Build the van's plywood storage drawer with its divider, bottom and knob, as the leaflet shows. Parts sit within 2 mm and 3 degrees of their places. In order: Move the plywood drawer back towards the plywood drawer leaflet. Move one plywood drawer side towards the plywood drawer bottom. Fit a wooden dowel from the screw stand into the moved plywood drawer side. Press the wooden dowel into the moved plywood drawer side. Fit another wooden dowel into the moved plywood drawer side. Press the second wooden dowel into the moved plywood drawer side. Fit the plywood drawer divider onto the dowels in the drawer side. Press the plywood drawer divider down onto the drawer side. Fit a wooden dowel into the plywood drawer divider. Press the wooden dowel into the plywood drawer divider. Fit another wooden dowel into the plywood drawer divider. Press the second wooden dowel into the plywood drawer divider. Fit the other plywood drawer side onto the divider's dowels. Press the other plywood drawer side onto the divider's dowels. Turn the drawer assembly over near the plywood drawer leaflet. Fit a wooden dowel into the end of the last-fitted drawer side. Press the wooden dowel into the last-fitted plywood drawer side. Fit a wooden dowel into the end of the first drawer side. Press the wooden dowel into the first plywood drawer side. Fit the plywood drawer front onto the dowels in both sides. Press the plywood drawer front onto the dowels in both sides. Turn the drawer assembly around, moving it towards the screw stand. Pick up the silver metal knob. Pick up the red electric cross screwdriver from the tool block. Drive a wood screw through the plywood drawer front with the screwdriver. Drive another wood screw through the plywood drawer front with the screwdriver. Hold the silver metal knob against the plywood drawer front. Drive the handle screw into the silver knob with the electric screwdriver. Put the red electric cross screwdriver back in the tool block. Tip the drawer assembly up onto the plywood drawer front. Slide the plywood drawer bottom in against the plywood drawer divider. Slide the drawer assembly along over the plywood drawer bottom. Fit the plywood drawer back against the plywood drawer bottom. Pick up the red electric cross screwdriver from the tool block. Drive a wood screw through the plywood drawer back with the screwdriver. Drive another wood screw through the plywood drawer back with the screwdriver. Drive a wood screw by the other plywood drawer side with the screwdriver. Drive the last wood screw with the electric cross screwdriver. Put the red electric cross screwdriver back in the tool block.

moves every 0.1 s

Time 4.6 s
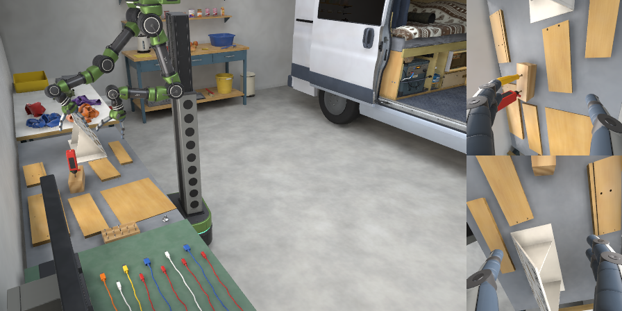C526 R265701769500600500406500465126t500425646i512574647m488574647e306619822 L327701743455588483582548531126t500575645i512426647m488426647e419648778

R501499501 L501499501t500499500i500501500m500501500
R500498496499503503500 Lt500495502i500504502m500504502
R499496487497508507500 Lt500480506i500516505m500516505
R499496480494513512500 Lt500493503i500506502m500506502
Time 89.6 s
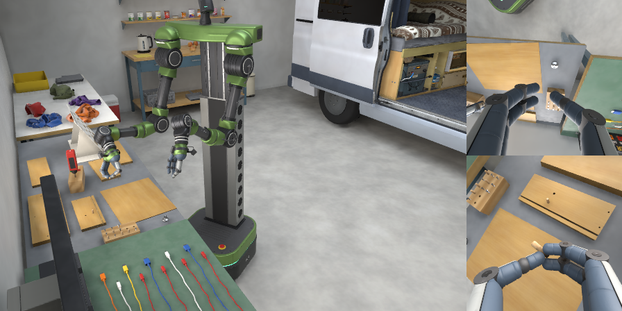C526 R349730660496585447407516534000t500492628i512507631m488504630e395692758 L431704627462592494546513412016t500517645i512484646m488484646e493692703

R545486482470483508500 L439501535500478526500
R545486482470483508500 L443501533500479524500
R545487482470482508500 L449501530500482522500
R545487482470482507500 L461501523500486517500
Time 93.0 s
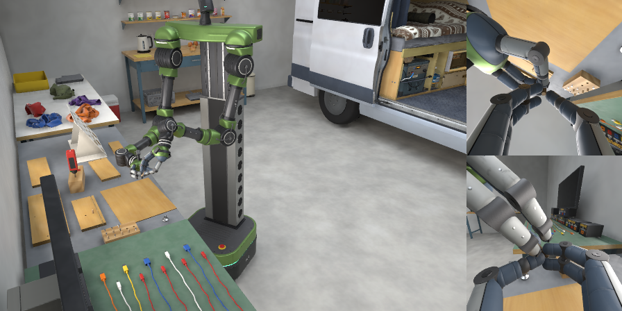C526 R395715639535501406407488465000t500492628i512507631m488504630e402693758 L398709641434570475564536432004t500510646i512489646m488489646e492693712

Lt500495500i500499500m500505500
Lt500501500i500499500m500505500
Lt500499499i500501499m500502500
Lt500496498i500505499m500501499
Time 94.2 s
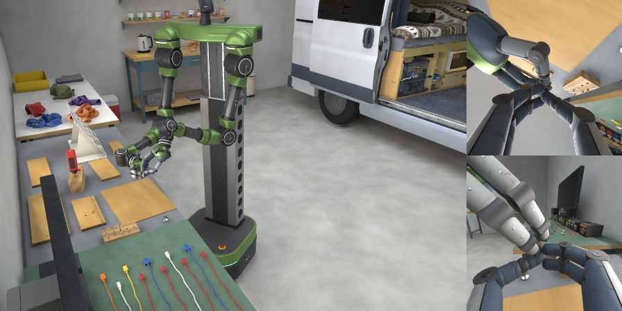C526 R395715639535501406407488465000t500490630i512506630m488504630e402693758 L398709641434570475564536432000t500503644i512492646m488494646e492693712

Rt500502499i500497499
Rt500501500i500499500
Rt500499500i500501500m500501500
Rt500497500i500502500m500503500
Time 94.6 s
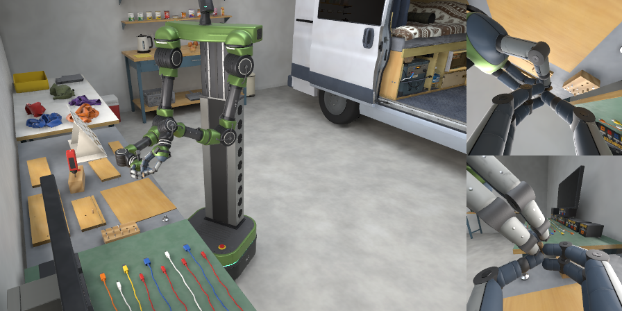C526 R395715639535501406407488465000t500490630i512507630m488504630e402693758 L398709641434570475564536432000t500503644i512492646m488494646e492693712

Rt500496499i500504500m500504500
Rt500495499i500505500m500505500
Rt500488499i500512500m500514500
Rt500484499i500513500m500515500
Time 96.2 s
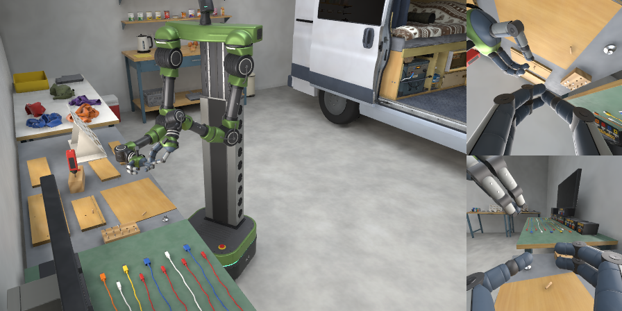C526 R390715651535501406407488465030t500476629i512523630m488523631e405695765 L408699644434570475564536432000t500504644i512494646m488494646e496694714

Lm500501500
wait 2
Rt500500501i500501501
Rt500494507i500506507m500506506
Rt500478515i500522515m500522515
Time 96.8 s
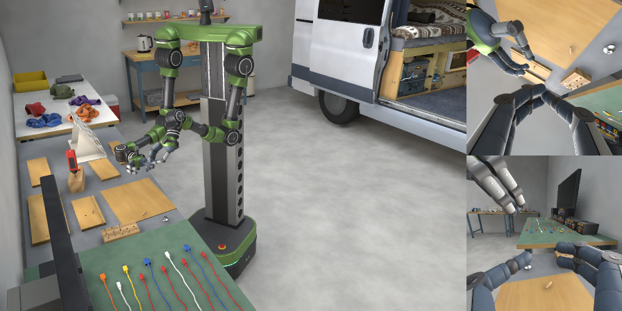C526 R390715651535501406407488465033t500474631i512524632m488524632e405695765 L408698645434570475564535432000t500504644i512494646m488494646e496694714

Rt500461516i500539516m500539516
Rt500460510i500542509m500543509
hold
Rt500485498i500514498
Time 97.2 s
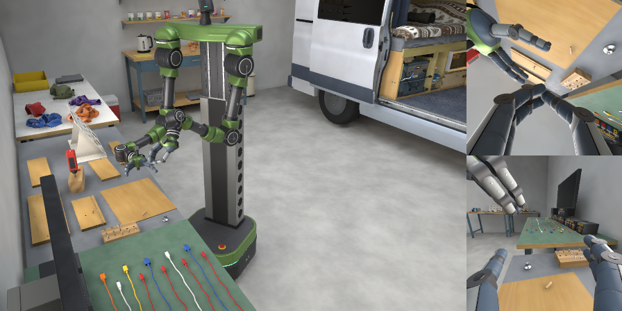C526 R390715651535501406407488465125t500429647i512571647m488572647e405695765 L408698644434570475564536432000t500504644i512494646m488494646e496694714

Rm500504499
hold
Ri500501500
hold
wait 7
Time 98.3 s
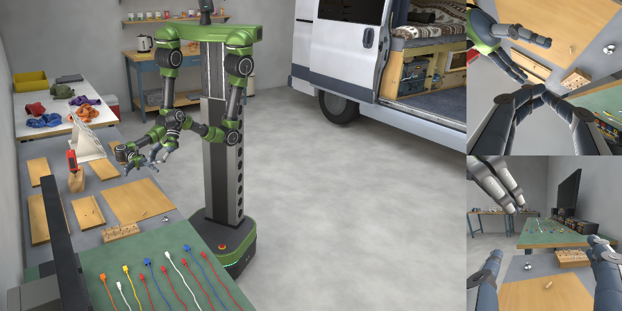C526 R390715651535501406407488465126t500425645i512574647m488574647e405695765 L408698644434570475564536432000t500504644i512494646m488494646e496694714

R502503498504504499500t500504500i500496500m500496500 L506499490
R503507496509507497500t500512500i500488500m500488500 L513499477
R504511493516512494500t500512500m500488500 L523499459
R505514491521515491500t500511500i500489500m500489500 L529500447
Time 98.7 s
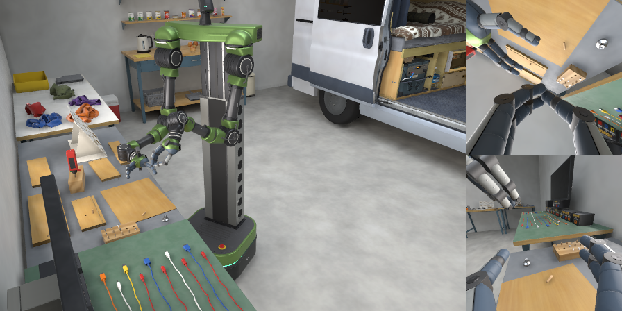C526 R391718649526512404404496473109t500436646i512563647m488562647e407695767 L413698635434570475564536432000t500504644i512494646m488494646e496694712

R505518490524518490500t500511500i500489500m500489500 L533500440
R505518489525519490500t500511500i500489500m500489500 L532499442
R505519488526519490500t500511500i500489500m500489500 L526499453
R505518488526519489500t500511499i500489499m500489498 L519499467
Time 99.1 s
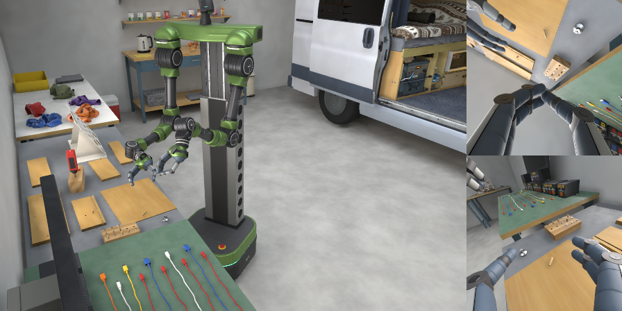C526 R392725645508539408401513497083t500449646i512550647m488549647e411696771 L423699616433570475563536431000t500504644i512494646m488494646e495692704

R505518488526520489500t500511495i500489495m500489494 L511499482
R504518488526520489500t500511490i500488490m500488489
R504518488526520489500t500513485i500487485m500487486
R504519487526519489500t500511488i500489488m500489489
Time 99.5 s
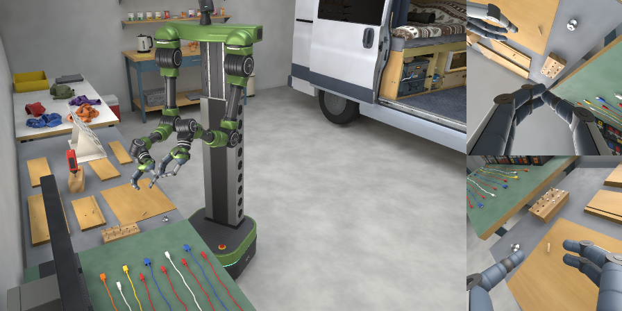C526 R393733640494566425406522527050t500465634i512533635m488532634e411696768 L425698613434570475564536432000t500504644i512494646m488494646e495692702

R504519487526519489500t500511493i500490493m500490494
R503519486526519489500t500510497i500490498m500491498
R503519486526520489500t500512500i500488500m500489500
R504519486527520490500t500504498i500497499m500497499
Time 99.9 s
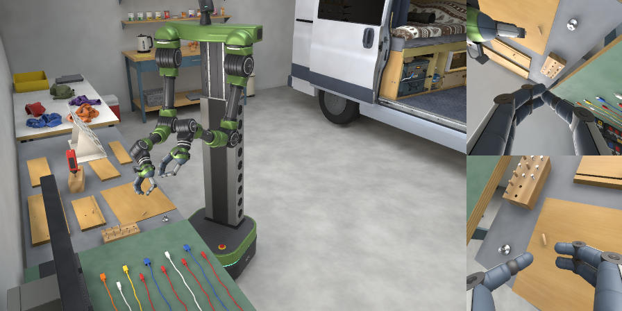C526 R394741636490587452419521554026t500478630i512521631m488521631e408694757 L425699613434570475564536432000t500504644i512494646m488494646e495692702

R504519486527519490500t500513493i500490496m500490496
R503519487526519489500t500502499i500498499m500498499
R503519487525518489500t500512495i500491497m500491497
R502518488523517491500t500498504i500500502m500500502
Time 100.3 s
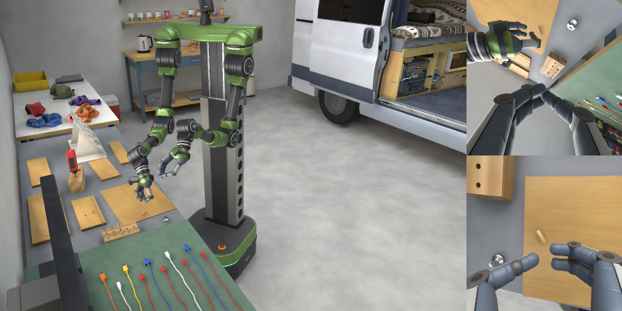C526 R395748632494598480434511574014t500485626i512516629m488516629e406688740 L425699613434570475564536432000t500504644i512494646m488494646e495692702

R502513491518514493500t500504499i500496499m500496499
R502508495513510495500t500495504i500503502m500503502
R501504498
R500501499503502499500i500503502m500503502
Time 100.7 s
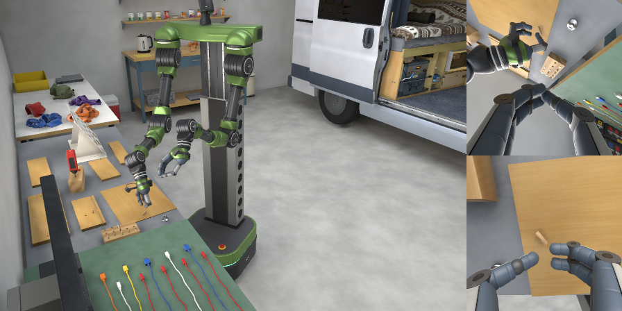C526 R396752629499600499445500583016t500483629i512516630m488516630e404682729 L425699613434570475564536432000t500504644i512494646m488494646e495692702

R500500501t500498501
hold
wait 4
R499499501
hold
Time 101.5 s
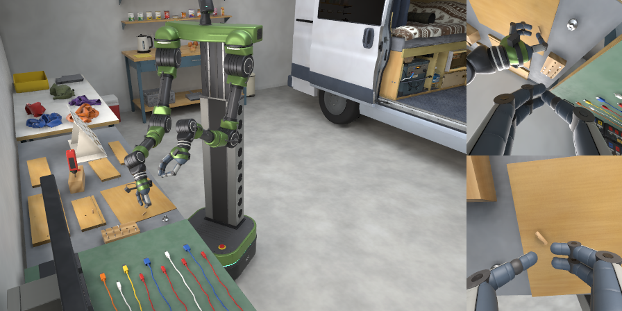C526 R396752629499600500445500583018t500482629i512517631m488517631e404682728 L425699613434570475564536432000t500504644i512494646m488494646e495692702

hold
hold
R501508501500500499500
R501516501
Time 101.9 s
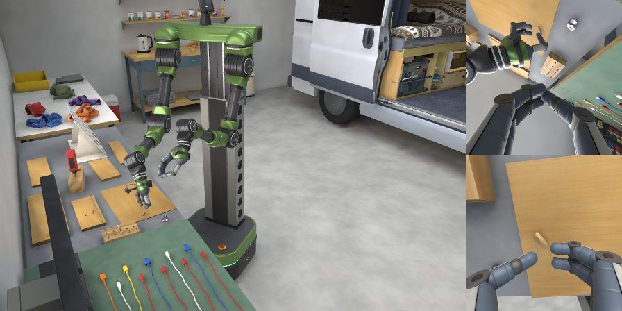C526 R395753629500600500445500583018t500482629i512517631m488517631e404681728 L425698613434570475564536432000t500504644i512494646m488494646e495692702

R501518501 L500499501
R501515501
R500511501
R500509501
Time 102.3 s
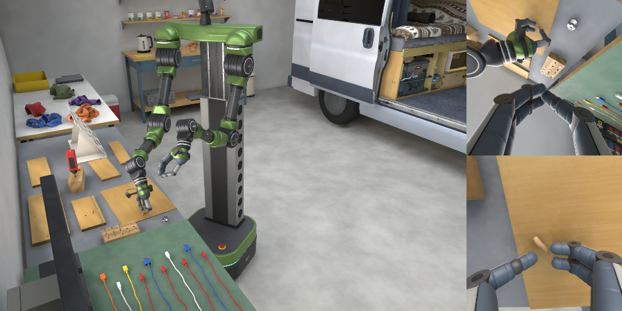C526 R396759629500600500445500583018t500482629i512517631m488517631e403680726 L425698613434570475564536432000t500504644i512494646m488494646e495692702

R500508501
R501508501
R501506501
hold
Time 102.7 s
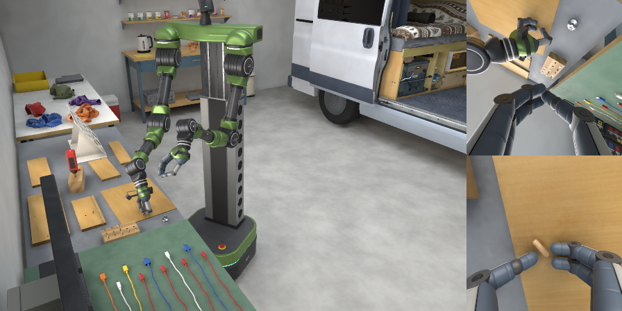C526 R396762629500600500445500584017t500483629i512517631m488517631e403679725 L425698613434570475564536432000t500504644i512494646m488494646e495692702

R500501502
hold
hold
Rt500504501i500495500m500495500
hold
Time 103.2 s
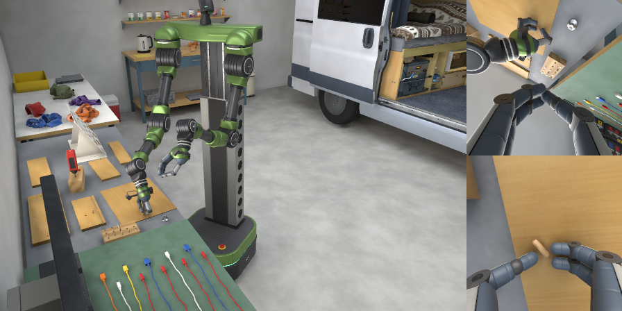C526 R396762629500600500445501584017t500483629i512517631m488517631e403679725 L425698613434570475564536432000t500504644i512494646m488494646e495692702

Rt500504501i500495500m500495500
Rt500505500i500495500m500495500
Rt500505500i500495500m500495500
Rt500505500i500495500m500495500
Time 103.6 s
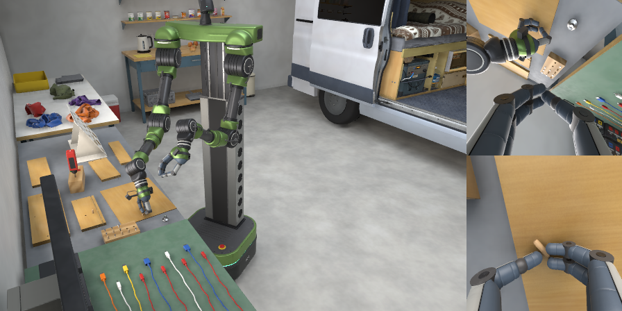C526 R396762629500600500445501584003t500490629i512510631m488510631e403679725 L425698613434570475564536432000t500504644i512494646m488494646e495692702

Rt500504501i500495500m500495500
Rt500499500i500499499m500500499
Rt500501499i500498498m500499499
Rt500501498
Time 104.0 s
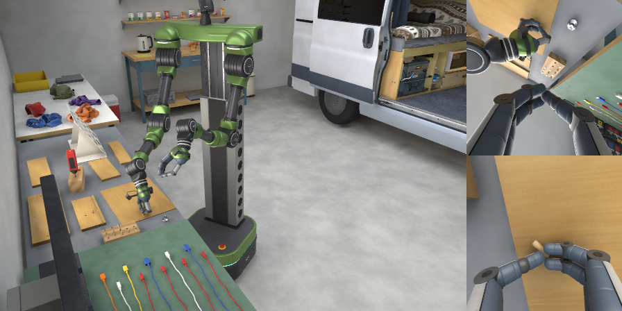C526 R396762629500600500445500584000t500492629i512508631m488507630e403679725 L425698613434570475564536432000t500504644i512494646m488494646e495692702

Rt500503499i500497498m500498499
Rt500502499
R500498501
R500494501i500497499
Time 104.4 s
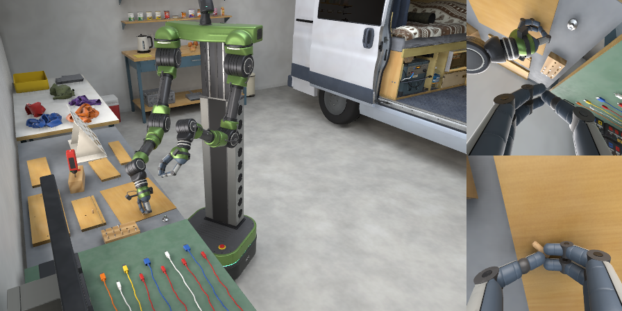C526 R396762629500600500445500584000t500493628i512508630m488505629e403680725 L425698613434570475564536432000t500504644i512494646m488494646e495692702

R500489501
R500486501
R501484501
R501481501t500501500i500497498
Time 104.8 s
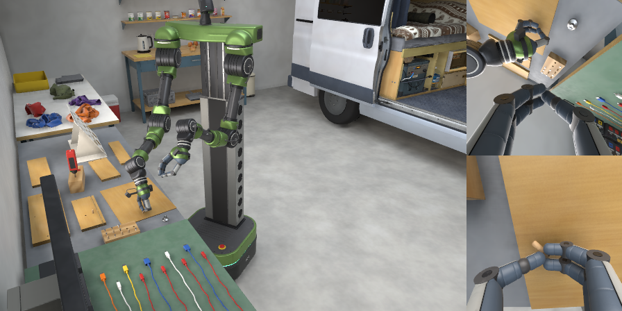C526 R396758630500600500445500583000t500493628i512508631m488505629e403681727 L425698613434570475564536432000t500504644i512494646m488494646e495692702

R500482501
R500488501
R500494501
hold
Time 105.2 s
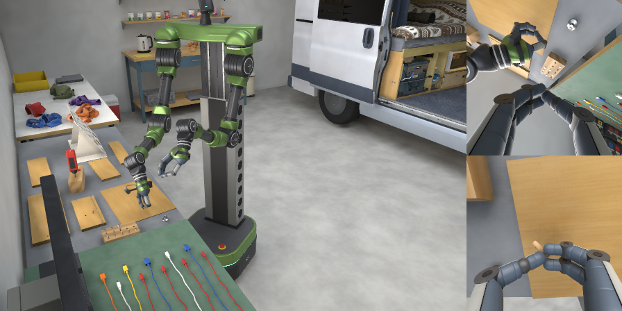C526 R396753629500600500445500584000t500493628i512508631m488505629e404681728 L425698613434570475564536432000t500504644i512494646m488494646e495692702

Ri500496498
hold
hold
R503491499496498504500 L497500501503505498500t500501500i500499500m500500499
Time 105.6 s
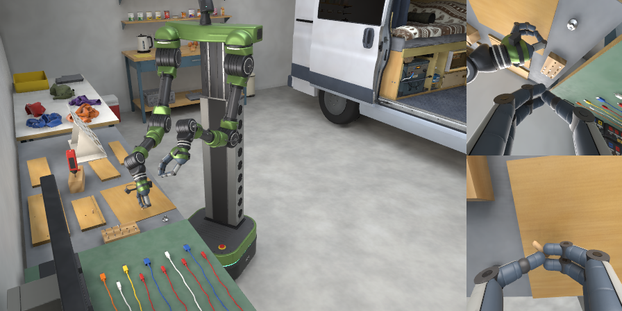C526 R396753629500600500445500584000t500493628i512507631m488505629e404681728 L425698613434570475564536432000t500504644i512494646m488494646e495692702

R506482497491496509500 L494501500506510497500t500505500i500496500m500496500
R510471494484493516500 L490503498509517496500t500511501i500492501m500491501
R513463493480491521500 L487504497512522495500t500512501i500492501m500490501
R515458492477490523500 L485504497514526494500
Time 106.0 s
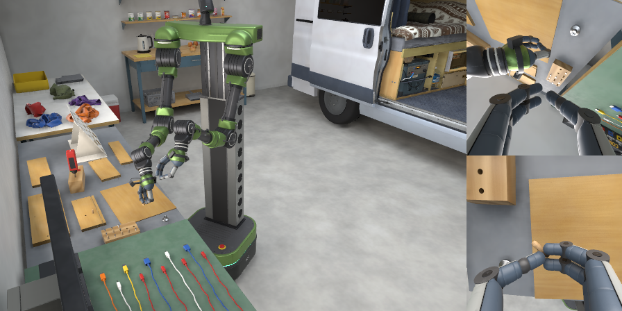C526 R398747627488598487440503580000t500493628i512507631m488505629e408686736 L422700612434574489555539426005t500511645i512489646m488489646e492689695

R516456491476490524500 L484504497515528493500i500497500
R515456490475490525500 L483505497515528493500m500499500
R515456490475490525500 L482505497515528493500
R514458491476490524500 L482505497515528493500
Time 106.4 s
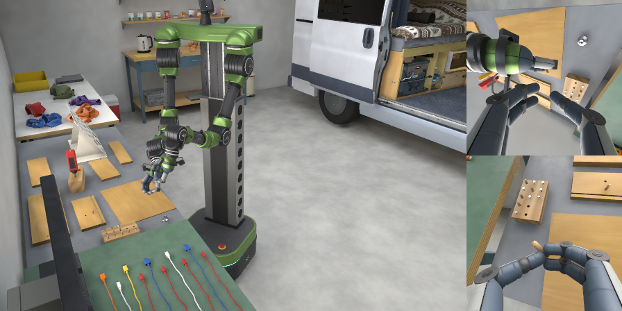C526 R403729623462580454428506569000t500493628i512507631m488505629e413691747 L416702612445578529530551419016t500517645i512484647m488484647e484680679

R513461492478491522500 L482505498514528493500
R510469494482493518500 L483505498514527494500
R507477495487494513500 L484505499513524494500
R504487497492497508500 L488503500510519495500
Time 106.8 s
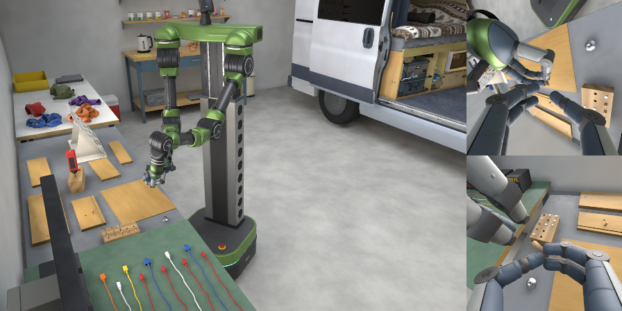C526 R406717619451557434421503561000t500493628i512507631m488505629e415693753 L410704611465574558508564424016t500517645i512484646m488484647e474664665

L492502501506513497500
L496501501503507498500
hold
L500499501500501500500
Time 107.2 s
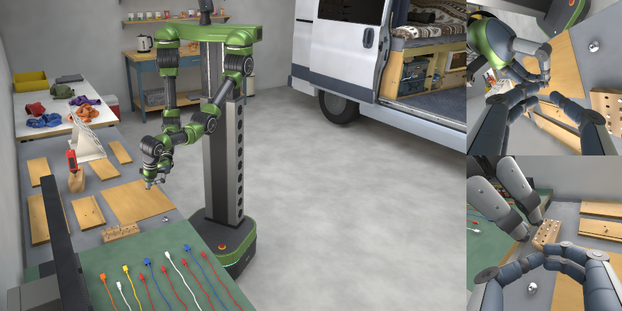C526 R407716619450553431420503560000t500493628i512507631m488505629e415693754 L408705611475571566501569427016t500517645i512484646m488484647e469656660

hold
R500499501
hold
Rt500501501i500496497
hold
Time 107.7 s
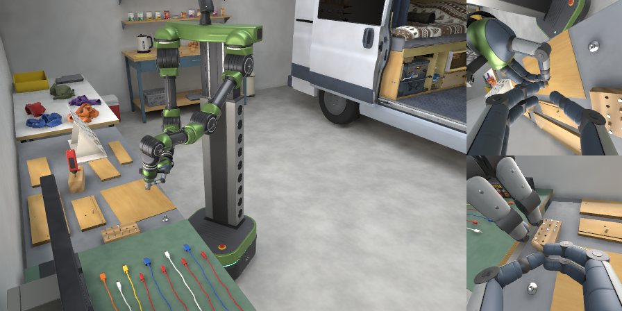C526 R407716619450553431420503560000t500492628i512507631m488505629e415693754 L408705611475571566500568427016t500517645i512484646m488484647e469655660

hold
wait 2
L500499502
hold
hold
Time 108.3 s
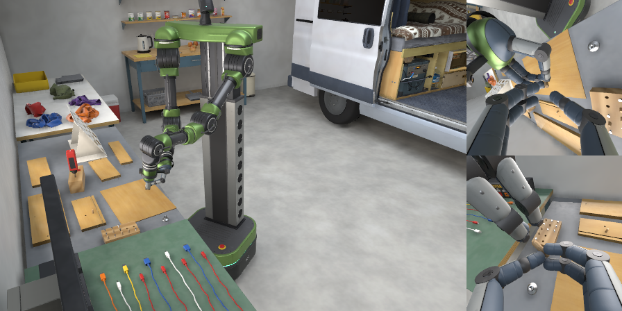C526 R407716619450553431420503560000t500492629i512508631m488505629e415693754 L408705611475571566500568427016t500517645i512484646m488484647e469656660

L498506504504502499500
L497512507507504499500
L496513509506504499500
L497510509
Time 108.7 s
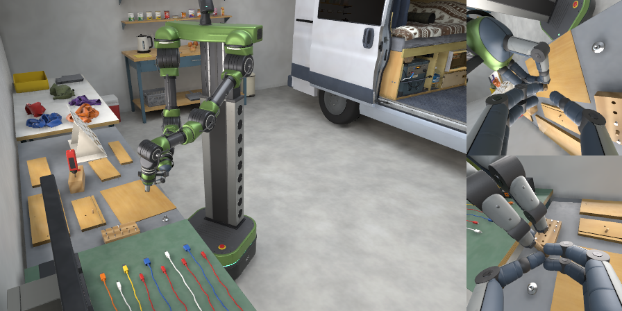C526 R407716619450553431420503560000t500492629i512508631m488505629e415693754 L407708613478567571498573431016t500517645i512484646m488484647e467651657

L499505507
L500501505500500500500
hold
hold
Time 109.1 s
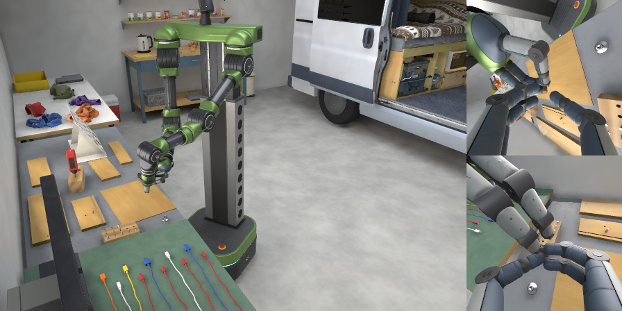C526 R407716619450553431420503560000t500492629i512508631m488505629e415693754 L407709614479566572498573432016t500517645i512484647m488484647e467651658

hold
L500500502
L500501503
L501501504
L501500503
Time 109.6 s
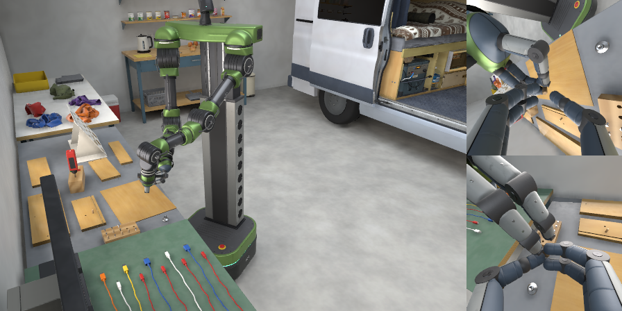C526 R407716619450553431420503560000t500492629i512508631m488505629e415693754 L407710614479566572498573432016t500517645i512484646m488484647e467652658

hold
hold
Lt500496500i500504500m500504500
Li500505500m500505500
Lt500495500m500505500
